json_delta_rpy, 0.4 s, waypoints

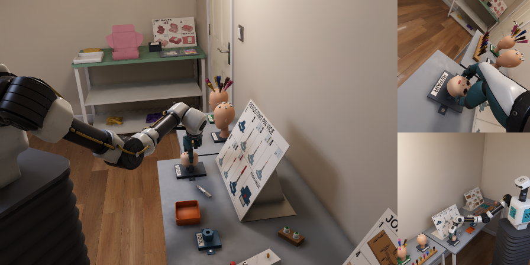R 628 -241 73, -1 0 -100, 81 59 -1, 49, tips 14 15 124, 24 80 125, 6 79 125, -10 40 64, -21 39 57. Base. Camera -492 -878 778, 80 42 -42, 45 -89 -4

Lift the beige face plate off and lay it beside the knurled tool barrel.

{"arm": {"position": {"x": 0.3, "y": 1.0, "z": 17.1}, "rotation": {"roll": 0.0, "pitch": -0.1, "yaw": 0.0}, "grip": 0.35, "thumb": {"thumb_x": 8.0, "thumb_y": 60.0, "thumb_z": -31.0}, "index": {"index_x": -3.0, "index_y": -35.0, "index_z": -11.0}, "middle": {"middle_x": -1.0, "middle_y": -34.0, "middle_z": -14.0}, "ring": {"ring_x": 0.1, "ring_y": -0.1, "ring_z": -4.7}, "little": {"little_x": 0.4, "little_y": 0.0, "little_z": -3.5}}, "base": {"forward": 0.2, "left": 0.1, "turn_left": 0.0}}
